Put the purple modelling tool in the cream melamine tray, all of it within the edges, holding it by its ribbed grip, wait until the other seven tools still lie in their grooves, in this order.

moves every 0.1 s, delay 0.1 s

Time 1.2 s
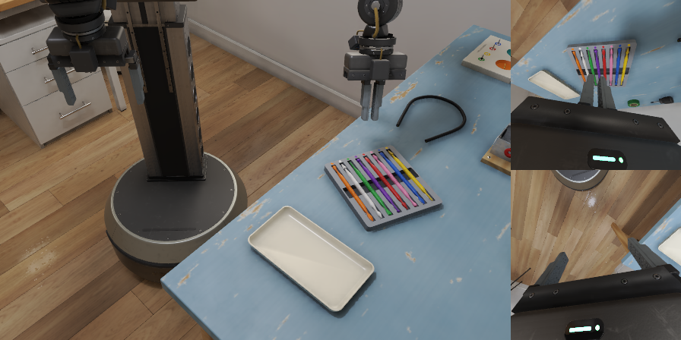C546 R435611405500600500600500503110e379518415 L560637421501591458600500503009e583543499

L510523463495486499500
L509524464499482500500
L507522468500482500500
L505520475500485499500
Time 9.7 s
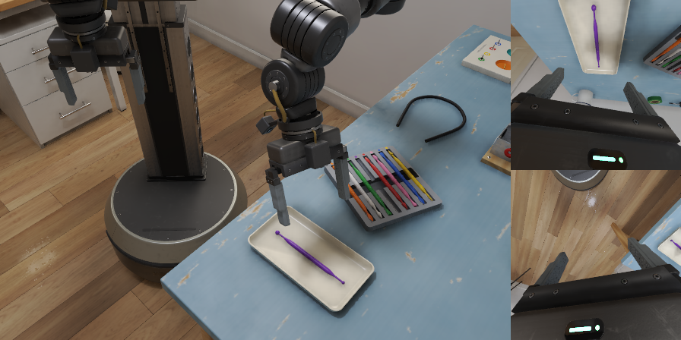C546 R436611404500600500600500503110e379518415 L526636362520588457587504549110e555568434

hold
hold
hold
hold
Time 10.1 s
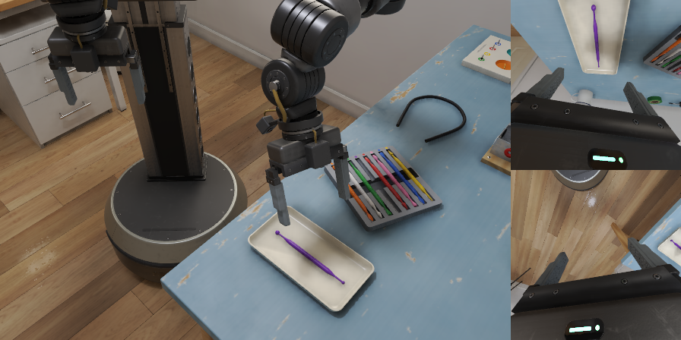C546 R436611405500600500600500503110e379518415 L526636362520588457587504549110e555568434

hold
hold
hold
hold
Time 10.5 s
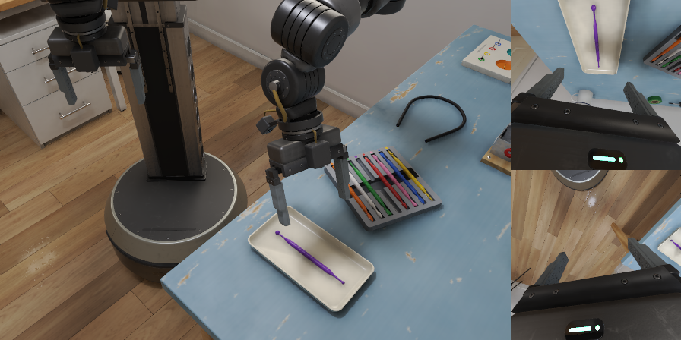C546 R436611405500600500600500503110e379518415 L526636362520588457587504549110e555568434

hold
hold
hold
hold
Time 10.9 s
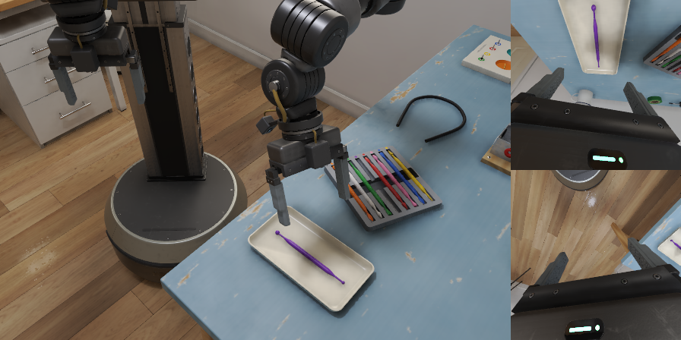C546 R436611405500600500600500503110e379518415 L526636362520588457587504549110e555568434

done
